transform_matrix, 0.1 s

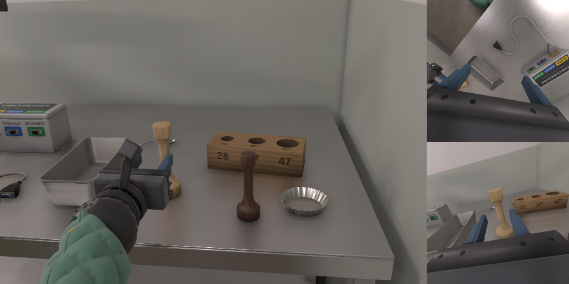R 796 70 102, 59 81 2, 81 -59 0, 48. L 573 289 281, 0 0 -100, 0 100 0, 110. Camera 621 -559 396, 39 84 -38, 90 -44 -4
right matrix: -0.014 0.811 0.586 0.796 -0.018 -0.586 0.810 0.070 1.000 0.001 0.023 0.102; gripper: 0.048
left matrix: -1.000 0.000 -0.002 0.573 0.000 1.000 -0.001 0.289 0.002 -0.001 -1.000 0.281; gripper: 0.110

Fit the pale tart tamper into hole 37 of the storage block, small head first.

right matrix: -0.014 0.810 0.586 0.807 -0.018 -0.586 0.810 0.085 1.000 0.001 0.023 0.086
left matrix: -1.000 0.001 -0.001 0.573 0.001 1.000 0.000 0.289 0.001 0.000 -1.000 0.281
